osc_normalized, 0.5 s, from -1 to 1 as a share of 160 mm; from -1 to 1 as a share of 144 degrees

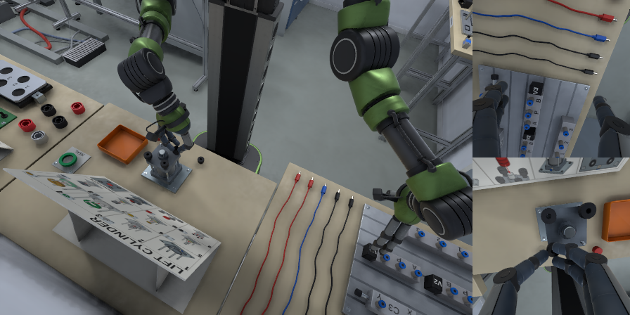R 445 12 137, 0 -1 -100, -14 -99 1, 4, tips 0 -13 146, 12 10 145, -12 8 144. L 440 593 141, 0 0 -100, -100 0 0, 126, tips 0 75 145, 12 -74 147, -12 -74 147. Base. Camera 807 267 726, -56 -12 -82, -35 93 10

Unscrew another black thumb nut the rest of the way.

[-0.001, 0.005, 0.069, 0.001, 0.002, 0.258, 0.85, 0.000, 0.000, 0.000, 0.000, 0.009, 0.008, 0.000, 0.019, 0.007, 0.006, 0.000, -0.003, 0.000, 0.000, 0.000, -1.00, 0.000, 0.000, 0.000, 0.000, 0.000, 0.000, 0.000, 0.000, 0.000, 0.000, 0.000, 0.000]
